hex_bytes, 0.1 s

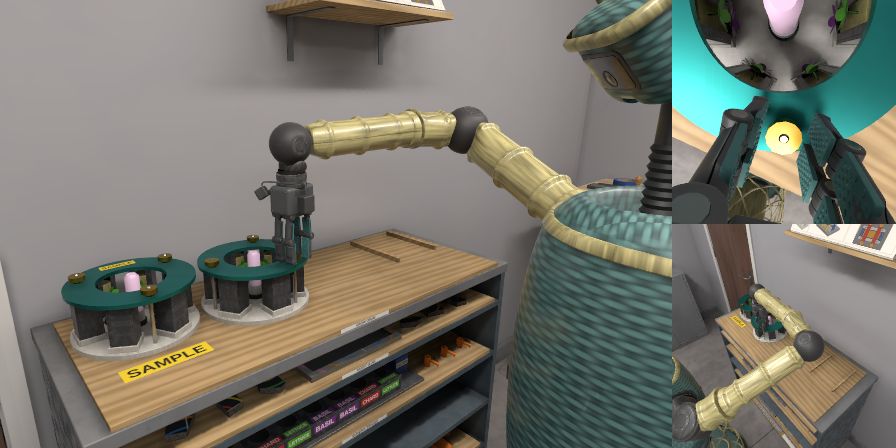R -93 340 956, 0 100 0, 60 0 80, 38. Base. Camera 1362, 0 28 96, 100 0 0

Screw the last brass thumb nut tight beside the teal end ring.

8038077FE8057FF58FA9E800800800
